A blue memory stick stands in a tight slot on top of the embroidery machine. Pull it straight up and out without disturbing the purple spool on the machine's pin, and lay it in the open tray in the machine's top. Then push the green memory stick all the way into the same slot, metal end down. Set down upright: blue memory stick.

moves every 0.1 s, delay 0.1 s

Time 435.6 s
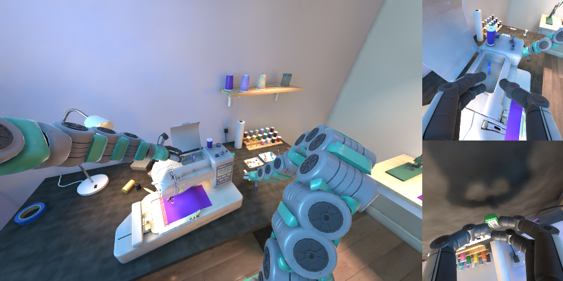C532 R564678418484576563403478503006t500487629i512516631m488504629e587569349 L463603381559559555568500427022t500520645i512481646m488481646e411528290

R499462499497513512500i500494497
R499463498496513513500
R499464498496514513500t500504498m500499500
R499465498497514513500t500505498i500493497
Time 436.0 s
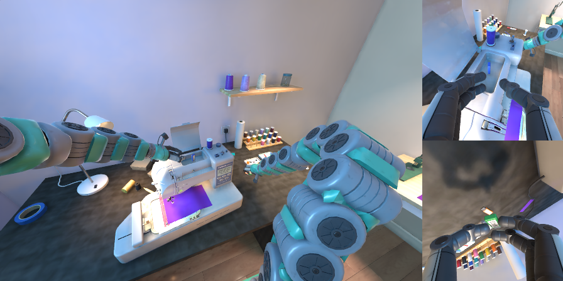C532 R563663417483577562410462522006t500487629i512516631m488504629e588558340 L463603381559559555568500427022t500520645i512481646m488481646e411528290

R499466498497513513500t500506497i500492496m500498499
R498467498496513513500t500505498i500493497m500499500
R497468497496514512500t500504498
R497470496496514512500t500503498i500494497m500501501
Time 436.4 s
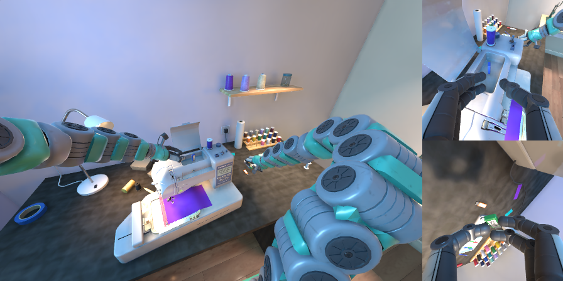C532 R562648416481577561426448542005t500487630i512516631m488503628e587548332 L463603381559559555568500427022t500520645i512481646m488481646e411528290

R497472495496513513500
R497472496496513513500
R496474495496514513500
R495475494496514512500
